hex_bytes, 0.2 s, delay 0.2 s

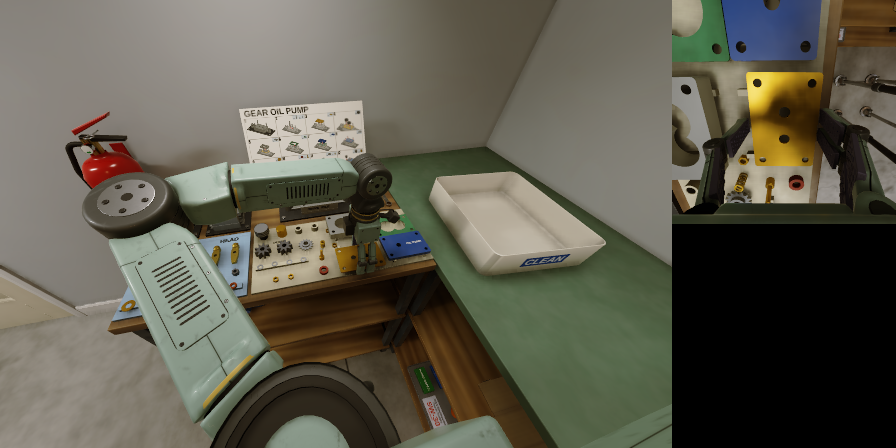R 65 485 375, 0 100 0, 21 0 -98, 85. Camera 511, 0 70 71, 100 0 0

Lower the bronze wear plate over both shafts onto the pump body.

8008017FA8008008005D6
